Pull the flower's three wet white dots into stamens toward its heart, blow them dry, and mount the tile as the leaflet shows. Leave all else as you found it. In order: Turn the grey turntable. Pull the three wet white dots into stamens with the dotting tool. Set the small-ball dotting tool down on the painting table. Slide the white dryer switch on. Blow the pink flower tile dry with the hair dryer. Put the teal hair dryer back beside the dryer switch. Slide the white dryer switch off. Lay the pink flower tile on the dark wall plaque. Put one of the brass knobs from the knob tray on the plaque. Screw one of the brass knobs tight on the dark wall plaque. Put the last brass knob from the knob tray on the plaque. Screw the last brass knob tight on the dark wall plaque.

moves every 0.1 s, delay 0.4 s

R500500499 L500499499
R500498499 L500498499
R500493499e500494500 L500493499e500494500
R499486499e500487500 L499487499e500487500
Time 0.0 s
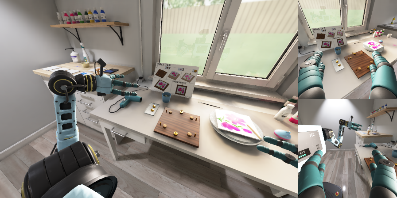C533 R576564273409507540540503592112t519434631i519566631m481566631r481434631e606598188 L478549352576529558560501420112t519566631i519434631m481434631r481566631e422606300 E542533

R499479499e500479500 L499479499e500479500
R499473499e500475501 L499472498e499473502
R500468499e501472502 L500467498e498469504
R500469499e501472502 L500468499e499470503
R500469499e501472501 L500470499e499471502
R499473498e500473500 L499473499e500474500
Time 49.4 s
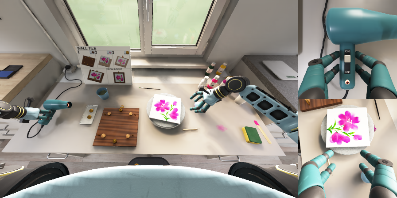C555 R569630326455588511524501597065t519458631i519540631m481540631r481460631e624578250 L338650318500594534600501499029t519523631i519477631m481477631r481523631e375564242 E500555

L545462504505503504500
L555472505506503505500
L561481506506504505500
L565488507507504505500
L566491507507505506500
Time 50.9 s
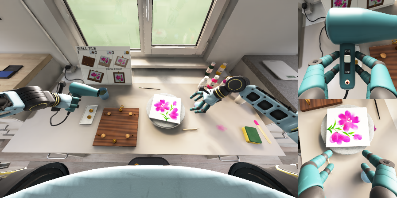C555 R568630326454588511524501597069t519457631i519542631m481543631r481457631e624578250 L398621325486584552596524488029t519523631i519477631m481477631r481523631e377534237 E500555

L564503507510505508500e534601525
L566505507510506509500e543584529
L567506506510506509500e548569531
L567506506510506509500e550555530
L566506506510506509500e551545529
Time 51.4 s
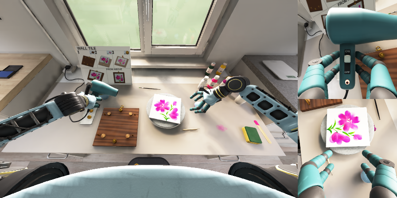C555 R568630326455588511524501597069t519457631i519542631m481543631r481457631e624578250 L424622329480575563592537485029t519523631i519477631m481477631r481523631e376572243 E500555

L563505505510506509500e550535527
L553504504509506508500
L540503503507505506500
L523502501
hold
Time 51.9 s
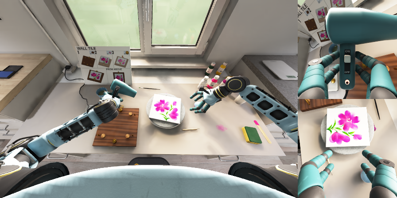C555 R568630326454588511524501597069t519457631i519542631m481543631r481457631e623578249 L451624333476563574585551484029t518523631i519477631m481477631r481523631e395601256 E500555

hold
hold
hold
hold
hold
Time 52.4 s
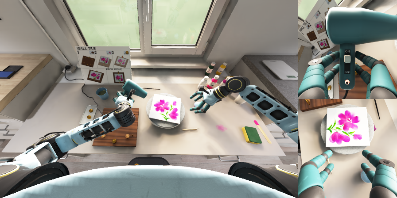C555 R567624328454588510523501597069t519457631i519542631m481543631r481457631e623572252 L463619335475556579580558485029t518523630i519477631m481477631r481523631e408602262 E500555

Lt500479492i500533484
R499499498 L498500498
hold
hold
hold
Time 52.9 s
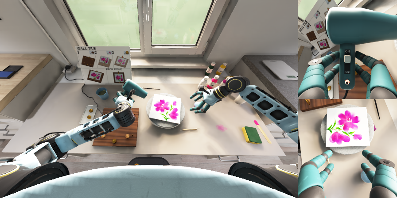C555 R568630326454588511524501597069t519457631i519542631m481543631r481457631e623578249 L464626334476556579580558484029t518523630i519477631m481477631r481523631e408609262 E500555

hold
hold
hold
hold
hold
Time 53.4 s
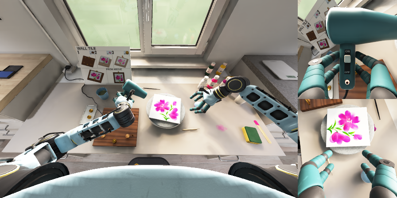C555 R568630326454588511524501597069t519457631i519542631m481543631r481457631e623578249 L464626334476556579580558484029t518523631i519477631m481477631r481523631e408609261 E500555

hold
hold
hold
hold
hold
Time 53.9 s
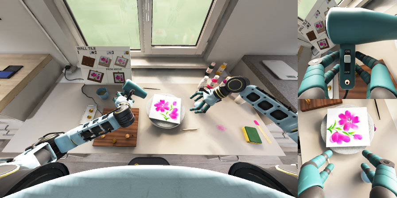C555 R568630326454588511524501597069t519457631i519542631m481543631r481457631e623578249 L464626334476556579580558484029t518523631i519477631m481477631r481523631e408609261 E500555

hold
hold
hold
hold
hold
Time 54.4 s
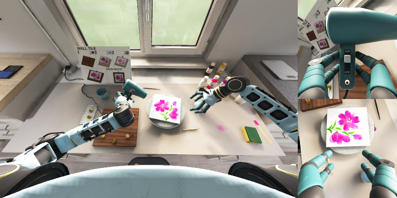C555 R568630326454588511524501597069t519457631i519542631m481543631r481457631e623578249 L464626334476556579580558484029t518523631i519477631m481477631r481523631e408609261 E500555

hold
hold
hold
hold
hold
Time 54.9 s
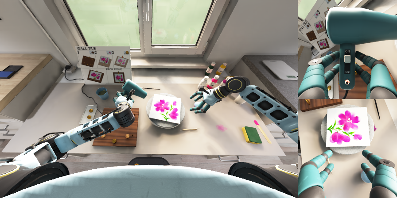C555 R568630326454588511524501597069t519457631i519542631m481543631r481457631e623578249 L464626334476556579580558484029t518523631i519477631m481477631r481523631e408609261 E500555

hold
hold
hold
hold
hold
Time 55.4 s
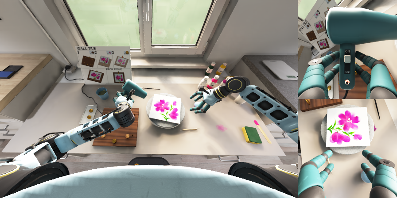C555 R568630326454588511524501597069t519457631i519542631m481543631r481457631e623578249 L464626334476556579580558484029t518523631i519477631m481477631r481523631e408609261 E500555

hold
hold
hold
hold
hold
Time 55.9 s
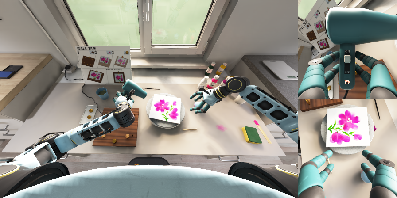C555 R568630326454588511524501597069t519457631i519542631m481543631r481457631e623578249 L464626334476556579580558484029t518523631i519477631m481477631r481523631e408609261 E500555

hold
hold
hold
hold
hold
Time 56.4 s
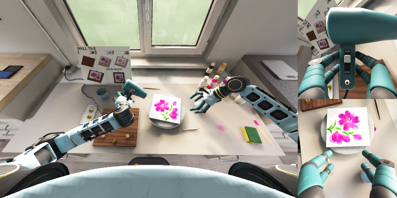C555 R568630326454588511524501597069t519457631i519542631m481543631r481457631e623578249 L464626334476556579580558484029t518523631i519477631m481477631r481523631e408609261 E500555

hold
hold
hold
hold
hold
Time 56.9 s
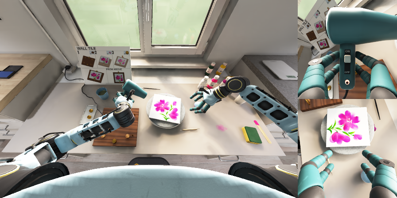C555 R568630326454588511524501597069t519457631i519542631m481543631r481457631e623578249 L464626334476556579580558484029t518523631i519477631m481477631r481523631e408609261 E500555

hold
hold
hold
hold
hold
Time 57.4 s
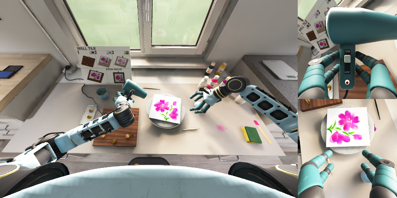C555 R568630326454588511524501597069t519457631i519542631m481543631r481457631e623578249 L464626334476556579580558484029t518523631i519477631m481477631r481523631e408609261 E500555

hold
hold
hold
hold
hold
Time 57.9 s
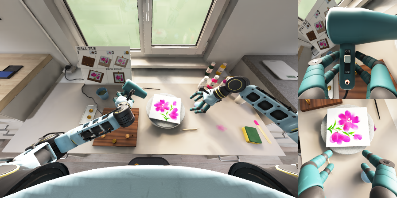C555 R568630326454588511524501597069t519457631i519542631m481543631r481457631e623578249 L464626334476556579580558484029t518523631i519477631m481477631r481523631e408609261 E500555

hold
hold
hold
hold
hold
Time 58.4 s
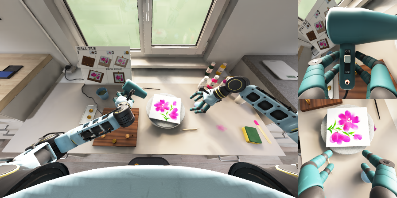C555 R568630326454588511524501597069t519457631i519542631m481543631r481457631e623578249 L464626334476556579580558484029t518523631i519477631m481477631r481523631e408609261 E500555

hold
hold
hold
hold
hold
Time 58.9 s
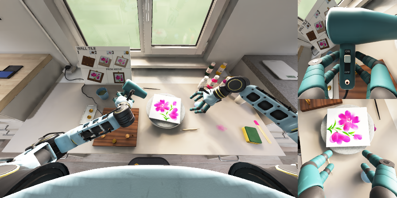C555 R568630326454588511524501597069t519457631i519542631m481543631r481457631e623578249 L464626334476556579580558484029t518523631i519477631m481477631r481523631e408609261 E500555

hold
hold
hold
hold
hold
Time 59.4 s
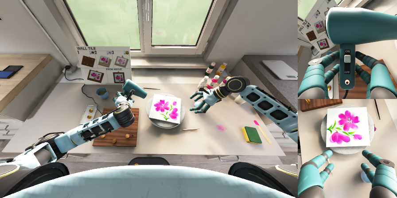C555 R568630326454588511524501597069t519457631i519542631m481543631r481457631e623578249 L464626334476556579580558484029t518523631i519477631m481477631r481523631e408609261 E500555

Li499533484m499533483r499467483
hold
hold
hold
hold
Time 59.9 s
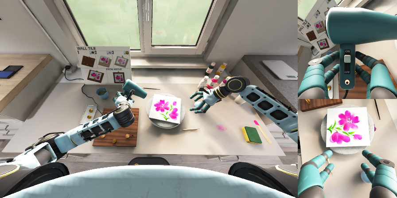C555 R568630326454588511524501597069t519457631i519542631m481543631r481457631e623578249 L464626334476556579580558484029t518523631i519477631m481477631r481523631e408609261 E500555

hold
hold
hold
hold
hold
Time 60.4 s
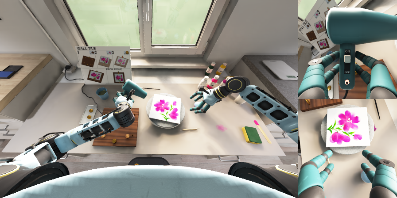C555 R568630326454588511524501597069t519457631i519542631m481543631r481457631e623578249 L464626334476556579580558484029t518523631i519477631m481477631r481523631e408609261 E500555

hold
hold
hold
hold
hold
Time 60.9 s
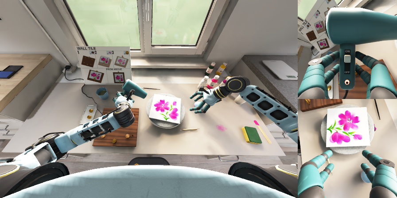C555 R568630326454588511524501597069t519457631i519542631m481543631r481457631e623578249 L464626334476556579580558484029t518523631i519477631m481477631r481523631e408609261 E500555

hold
hold
hold
hold
hold
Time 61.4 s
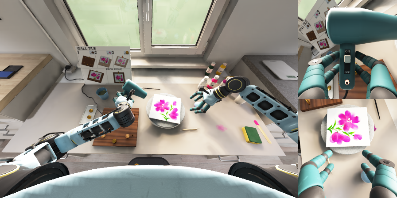C555 R568630326454588511524501597069t519457631i519542631m481543631r481457631e623578249 L464626334476556579580558484029t518523631i519477631m481477631r481523631e408609261 E500555

hold
hold
hold
hold
hold
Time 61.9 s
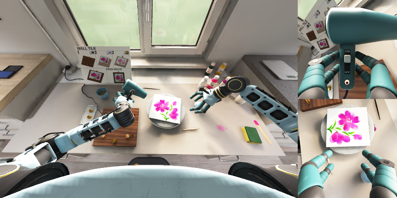C555 R568630326454588511524501597069t519457631i519542631m481543631r481457631e623578249 L464626334476556579580558484029t518523631i519477631m481477631r481523631e408609261 E500555

hold
hold
hold
hold
hold
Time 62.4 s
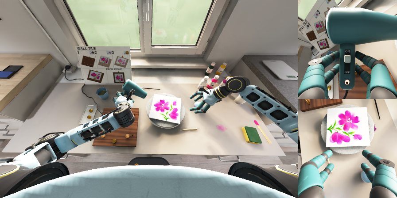C555 R568630326454588511524501597069t519457631i519542631m481543631r481457631e623578249 L464626334476556579580558484029t518523631i519477631m481477631r481523631e408609261 E500555

hold
hold
hold
hold
hold
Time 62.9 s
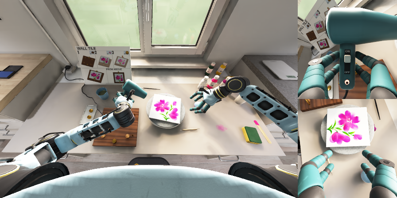C555 R568630326454588511524501597069t519457631i519542631m481543631r481457631e623578249 L464626334476556579580558484029t518523631i519477631m481477631r481523631e408609261 E500555

hold
hold
hold
hold
hold
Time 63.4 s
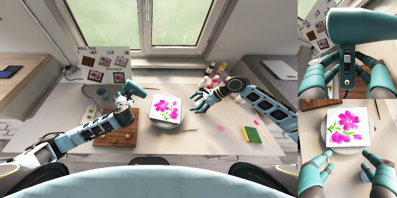C555 R568630326454588511524501597069t519457631i519542631m481543631r481457631e623578249 L464626334476556579580558484029t518523631i519477631m481477631r481523631e408609261 E500555

hold
hold
hold
hold
hold
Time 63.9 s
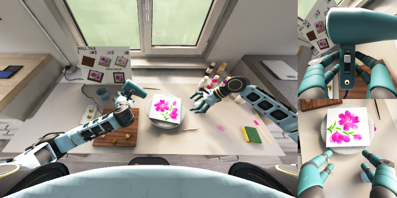C555 R568630326454588511524501597069t519457631i519542631m481543631r481457631e623578249 L464626334476556579580558484029t518523631i519477631m481477631r481523631e408609261 E500555

hold
Lt501479493i499533484m499534483r499467484
hold
hold
hold
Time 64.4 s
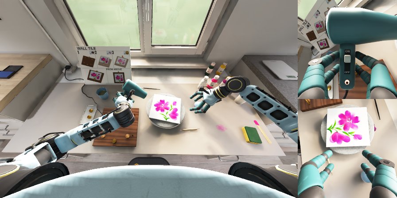C555 R568630326454588511524501597069t519457631i519542631m481543631r481457631e623578249 L464626334476556579580558484029t518523631i519477631m481477631r481523631e408609261 E500555

hold
hold
hold
hold
hold
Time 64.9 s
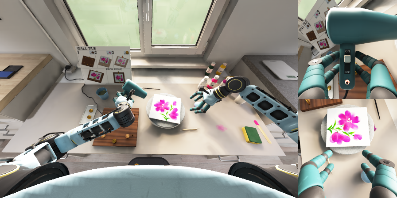C555 R568630326454588511524501597069t519457631i519542631m481543631r481457631e623578249 L464626334476556579580558484029t519523631i519477631m481477631r481523631e408609261 E500555

hold
hold
hold
hold
hold
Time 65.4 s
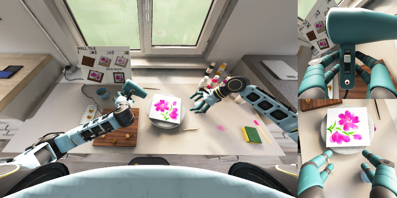C555 R568630326454588511524501597069t519457631i519542631m481543631r481457631e623578249 L464626334476556579580558484029t519523631i519477631m481477631r481523631e408609261 E500555

hold
hold
hold
hold
hold
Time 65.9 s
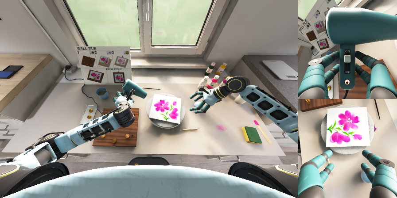C555 R568630326454588511524501597069t519457631i519542631m481543631r481457631e623578249 L464626334476556579580558484029t519523631i519477631m481477631r481523631e408609261 E500555

hold
hold
hold
hold
hold
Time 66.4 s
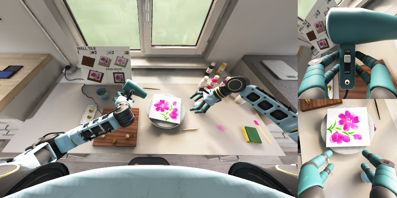C555 R568630326454588511524501597069t519457631i519542631m481543631r481457631e623578249 L464626334476556579580558484029t519523631i519477631m481477631r481523631e408609261 E500555

hold
hold
hold
hold
hold
